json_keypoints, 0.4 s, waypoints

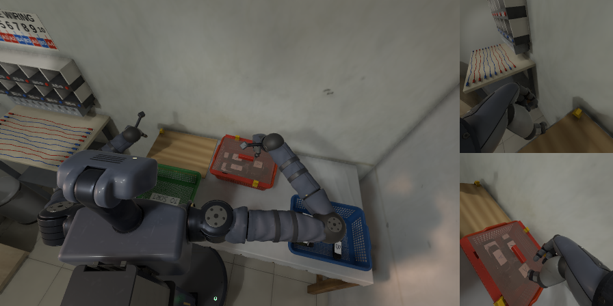R 433 -387 1002, 2 4 -100, 99 11 2, 10, tips 15 29 125, 15 64 126, 6 44 74, -10 40 66, -21 39 60. L 638 208 891, 45 -22 -86, -44 -90 0, 27, tips 15 -18 125, 15 -76 126, 6 -44 74, -10 -40 66, -21 -39 60. Base. Camera -150 -250 1780, 60 -2 -80, -1 -100 2
{"right": {"points": [431.3, -390.9, 1121.4, 418.2, -388.2, 1001.2, 448.1, -384.8, 1001.8], "thumb": [15.0, 28.9, 124.9], "index": [15.0, 64.3, 125.6], "middle": [6.4, 43.8, 74.3], "ring": [-9.8, 40.3, 65.9], "little": [-21.4, 39.0, 59.8]}, "left": {"points": [583.4, 234.5, 994.5, 627.2, 187.0, 890.7, 647.9, 228.9, 890.8], "thumb": [15.1, -17.8, 124.6], "index": [15.3, -75.7, 125.7], "middle": [6.0, -43.5, 74.1], "ring": [-9.8, -40.3, 66.2], "little": [-21.1, -39.1, 59.9]}, "base": [0.0, 0.0, 0.000]}

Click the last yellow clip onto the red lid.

{"right": {"points": [368.4, -407.5, 1120.0, 353.4, -409.5, 1000.0, 382.9, -403.6, 1000.0], "thumb": [15.2, 29.0, 124.9], "index": [14.9, 64.7, 125.4], "middle": [6.3, 43.9, 73.9], "ring": [-9.8, 40.3, 65.4], "little": [-21.3, 39.0, 59.8]}, "left": {"points": [629.9, 173.4, 963.0, 696.0, 137.9, 866.5, 704.5, 184.0, 866.7], "thumb": [15.2, -17.7, 124.6], "index": [15.1, -75.1, 125.5], "middle": [6.0, -43.5, 74.2], "ring": [-9.8, -40.4, 66.8], "little": [-20.5, -38.6, 60.0]}}
